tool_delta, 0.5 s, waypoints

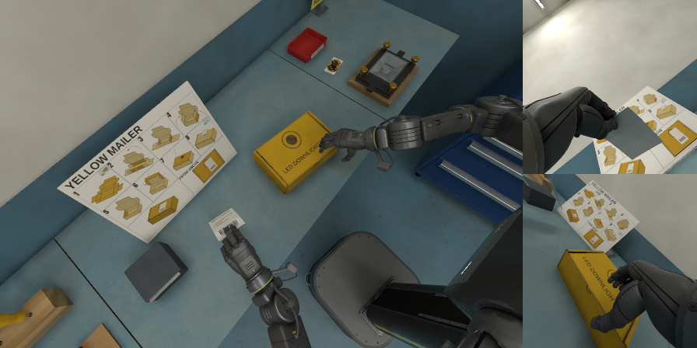R 199 671 336, -22 98 0, -91 -20 37, 62, tips 12 2 104, 18 76 106, 3 76 106, -11 77 102, -23 79 90. L -91 610 99, -54 47 70, 29 88 -37, 0, tips 13 -37 103, 20 -42 106, 5 -44 105, -9 -36 47, -18 -35 43. Base. Camera 800, -3 93 38, 100 3 0

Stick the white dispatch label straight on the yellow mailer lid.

R504502501500500500499t500500500i500500499m500500500r500500500l500500500 L495502501500500500500t508464473i491527483m499521485r500500500l500500500 B500482491
